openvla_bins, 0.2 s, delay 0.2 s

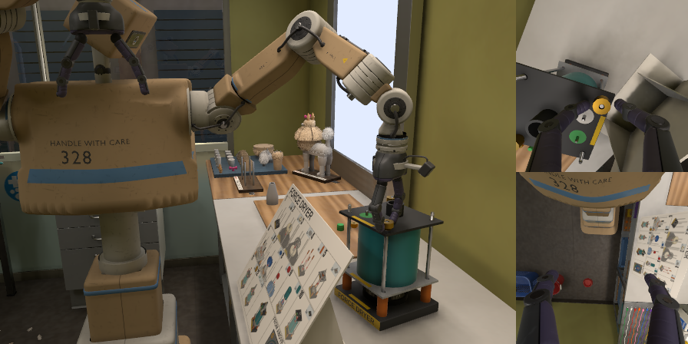R -286 -155 810, 2 97 25, 99 -6 16, 126, tips 0 -74 146, 0 74 147. L 265 101 898, 2 97 26, -69 20 -69, 36, tips 0 27 146, 0 -26 146. Base. Camera 576, -2 -97 -26

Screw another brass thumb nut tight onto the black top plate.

128 128 128 128 128 128 255 128 128 128 128 128 128 128 128 128 126 48 106 72 128 128 128 128 128 128 128 128 128
